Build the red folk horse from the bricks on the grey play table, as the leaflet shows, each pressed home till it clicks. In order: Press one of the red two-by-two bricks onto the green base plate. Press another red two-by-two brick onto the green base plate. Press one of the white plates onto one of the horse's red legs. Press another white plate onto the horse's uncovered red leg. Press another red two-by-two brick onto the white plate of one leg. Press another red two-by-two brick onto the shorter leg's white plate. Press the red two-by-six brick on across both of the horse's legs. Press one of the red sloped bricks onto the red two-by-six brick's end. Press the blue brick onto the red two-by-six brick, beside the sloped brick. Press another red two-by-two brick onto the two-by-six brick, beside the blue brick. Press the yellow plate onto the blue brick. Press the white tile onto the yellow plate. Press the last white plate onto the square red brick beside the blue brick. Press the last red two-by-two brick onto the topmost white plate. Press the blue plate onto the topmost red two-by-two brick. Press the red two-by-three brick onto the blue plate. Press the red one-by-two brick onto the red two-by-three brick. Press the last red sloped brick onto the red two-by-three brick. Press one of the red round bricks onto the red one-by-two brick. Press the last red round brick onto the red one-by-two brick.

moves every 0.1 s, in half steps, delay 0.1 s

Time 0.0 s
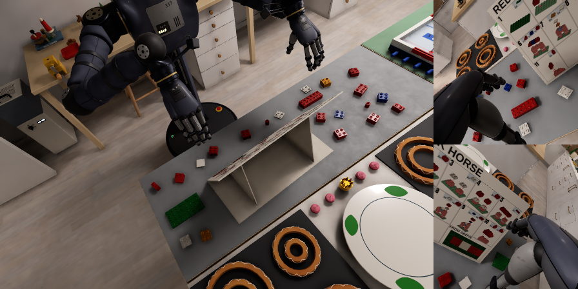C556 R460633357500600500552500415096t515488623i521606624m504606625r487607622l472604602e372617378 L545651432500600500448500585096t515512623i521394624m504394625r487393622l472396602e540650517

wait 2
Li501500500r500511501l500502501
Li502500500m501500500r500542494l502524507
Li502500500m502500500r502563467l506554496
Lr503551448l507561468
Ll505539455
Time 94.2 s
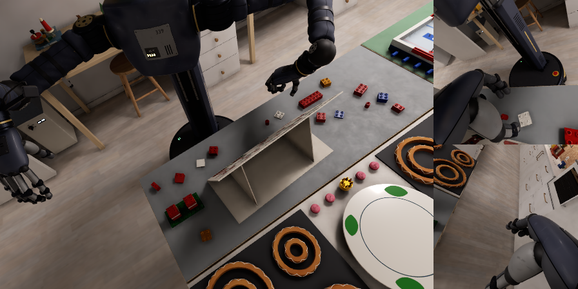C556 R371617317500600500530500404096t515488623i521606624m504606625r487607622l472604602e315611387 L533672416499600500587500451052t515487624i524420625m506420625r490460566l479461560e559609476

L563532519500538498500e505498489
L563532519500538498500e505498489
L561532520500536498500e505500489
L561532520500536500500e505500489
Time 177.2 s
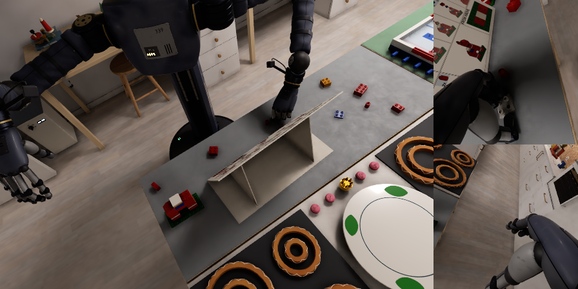C556 R371617317500600500530500404096t515488623i521606624m504606625r487607622l472604602e315611387 L526701410500600500556500583018t517477606i517431607m506456574r490460566l479461559e552609493

Lt500497500i500505500
Lt500500499i500501500
Lt500498499i500502499m500500498r500500498l500500499
L500500500t500497499i500503498m500500497r500500497l501500497
Lt501496499i501504498m500500497
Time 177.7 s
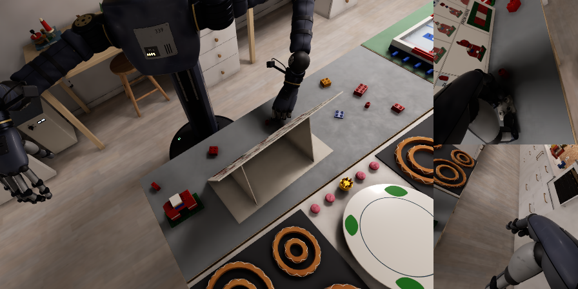C556 R371617317500600500530500404096t515488623i521606624m504606625r487607622l472604602e315611387 L526701410500600500556500583016t517476606i517433608m506456572r490460564l479461558e552609494

Lt500496499m500500497r500500497
Lt500497499m500500497r500500497l500500498
Lm500500497l500500498
Lm500500497r500500497l500500498
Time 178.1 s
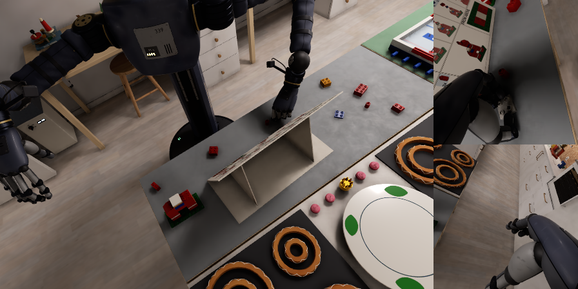C556 R371617317500600500530500404096t515488623i521606624m504606625r487607622l472604602e315611387 L526701410500600500556500583015t517475607i518433608m506456569r490460561l479461555e552609494

Lm500500497l500499498
hold
Lm500499498r500499498l500499498
L500500500
L500498500
L500494500r500498499
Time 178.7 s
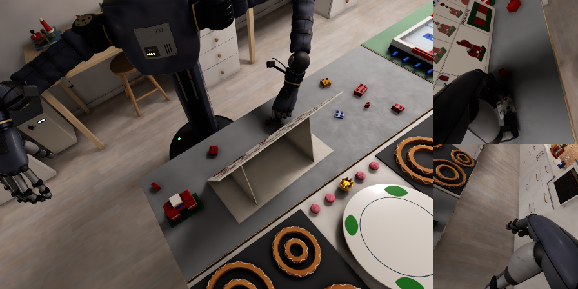C556 R371617317500600500530500404096t515488623i521606624m504606625r487607622l472604602e315611387 L526701410500600500556500583016t517475607i518433608m506455565r490459558l478459552e552609494

L500488500
L500472500
L497454496
L489434481500498500500e492492513
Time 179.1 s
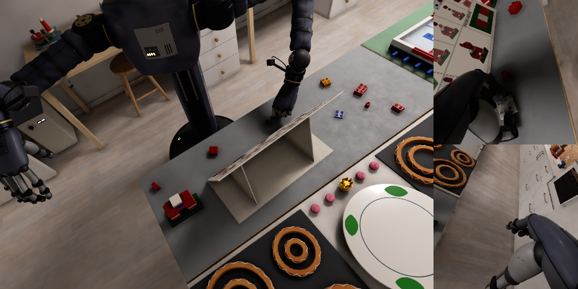C556 R371617317500600500530500404096t515488623i521606624m504606625r487607622l472604602e315611387 L526695410500600500556500583016t517475607i518433608m506455565r490458557l478459552e551608496

Re500502500 L479418465e500498500
Re500504500 L472416447500496500500e511500478
L467422436e520504457
L464426430500494500500
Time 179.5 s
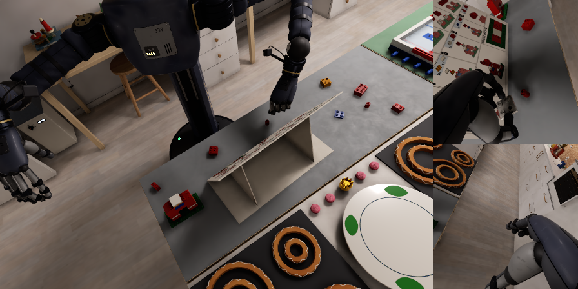C556 R371617317500600500530500404096t515488623i521606624m504606625r487607622l472604602e315612387 L521677399500600500554500584016t517475607i518433608m506455565r490458557l478459552e553608492

L464426428500492500500
L460430427500492502500
L457434425500490502500
L453438424500486500500
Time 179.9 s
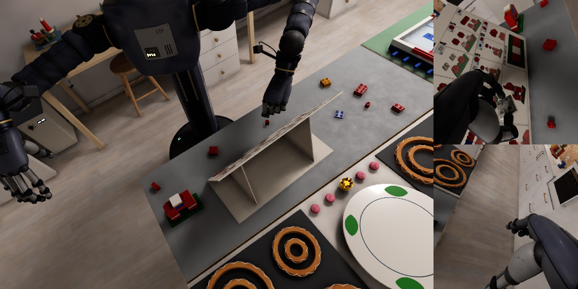C556 R371617317500600500530500404096t515488623i521606624m504606625r487607622l472604602e315612387 L512662383500600500548500588016t517475607i518433608m506455565r490458557l478459552e559609475

L447442425500484500500
L439450426498482500500
L434458428498478500500
L424468432500476500500e487486375
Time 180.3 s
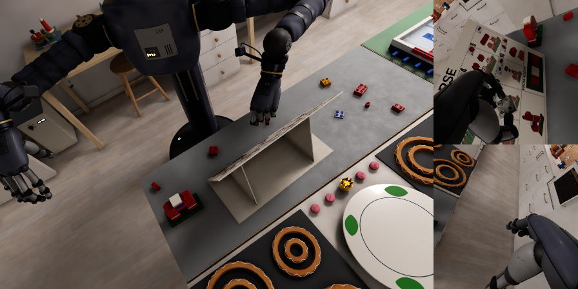C556 R371617317500600500530500404096t515488623i521606624m504606625r487607622l472604602e315612387 L499651367500600500536500593016t517475607i518433608m506455565r490458557l478459552e561609450

L418478435500476500500e474480368
L413490437500474500500
L407500444498470500500
L404508449498468500500
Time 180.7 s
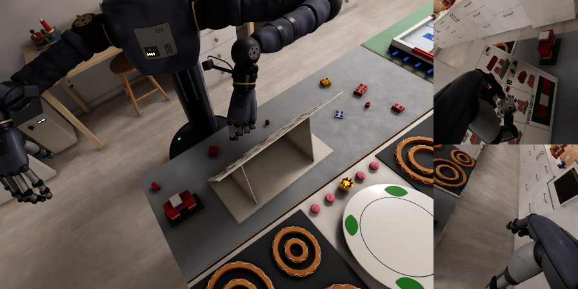C556 R371617317500600500530500404096t515488623i521606624m504606625r487607622l472604602e315612387 L480648353500600500516500599016t517475607i518433608m506455565r490458557l478459552e553606421

L403516453500468500500
L403522455500468500500e416498387
L405526455498466500500e403496396
L409530452498464500500
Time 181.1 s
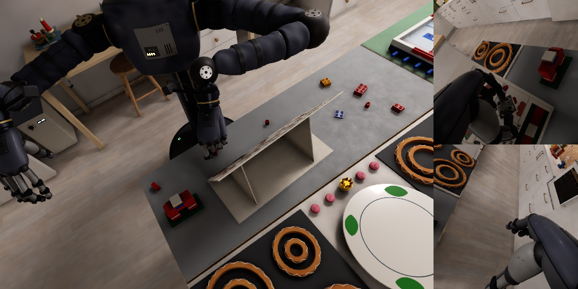C556 R371617317500600500530500404096t515488623i521606624m504606625r487607622l472604602e315612387 L462652344500600500495500600016t517475607i518433608m506455565r490458557l478459552e534605395

L414536449498464500500
L428548443500464500500
L447560441500464500500
L472566443498466500500
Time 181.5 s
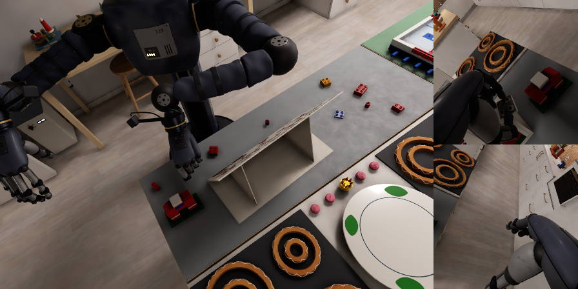C556 R371617317500600500530500404096t515488623i521606624m504606625r487607622l472604602e315612387 L445661332500600500468500595016t517475607i518433608m506455565r490458557l478459552e511611381

L489568453498470500500e447530481
L498552470498480500500e466524491
L498534486498490500500e483520496
L499518496e494512499
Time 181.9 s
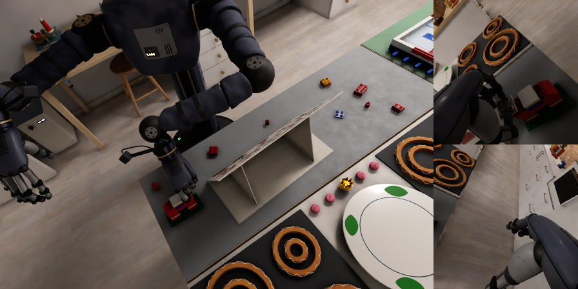C556 R371617317500600500530500404096t515488623i521606624m504606625r487607622l472604602e315612387 L442674323500600500450501586016t517475607i518433608m506455565r490458557l478459552e503616378

L500508500500498502500
L500502500
L502502500500500500500
L500502500
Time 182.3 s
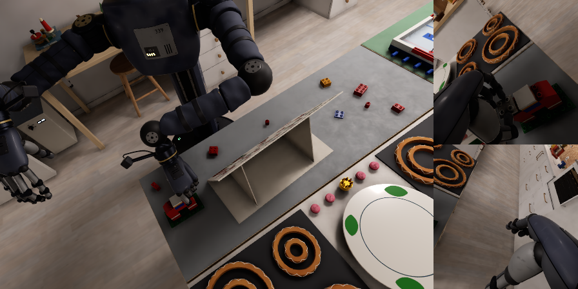C556 R371617317500600500530500404096t515488623i521606624m504606625r487607622l472604602e315612387 L442676323499600500449500586016t517475607i518433608m506455565r490458557l478459552e503617378

hold
hold
hold
L500502500493502511500
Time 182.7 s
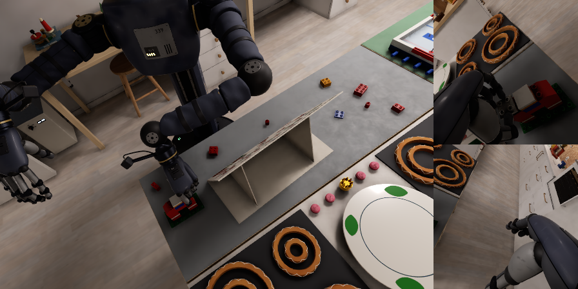C556 R371617317500600500530500404096t515488623i521606624m504606625r487607622l472604602e315612387 L442676323500600500449500586016t517475607i518433608m506455565r490458557l478459552e502617378

L500506498489502520500
L500506498490500517500
L500504500493500511500
L500504500
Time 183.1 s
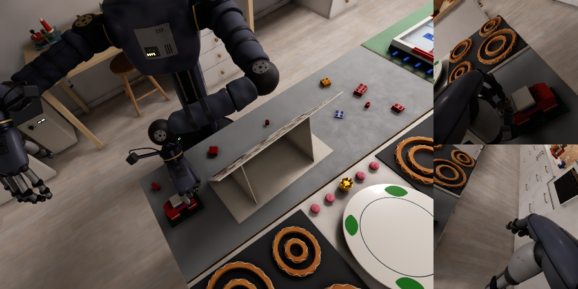C556 R371617317500600500530500404096t515488623i521606624m504606625r487607622l472604602e315612387 L441677322488599492450500586016t517475607i518433608m506455565r490458557l478459552e508620380

L498506500
L500508500
L500508500
L500508500
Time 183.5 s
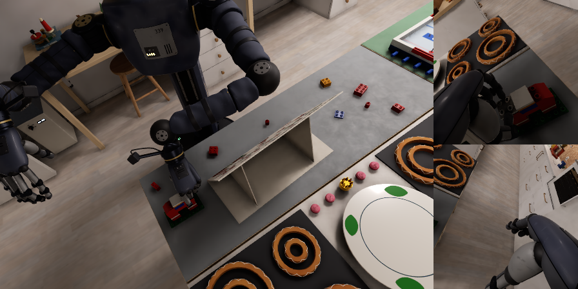C556 R371617317500600500530500404096t515488623i521606624m504606625r487607622l472604602e315612387 L441678322488599492450501586016t518475607i518433607m506455565r490458557l478459552e508621380

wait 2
L500504500t499499500i500503500
L500502500t500500501i500501500
Lt500502500i500498500
L500500500t500503500i500497500
L500498502t500505501i500495500
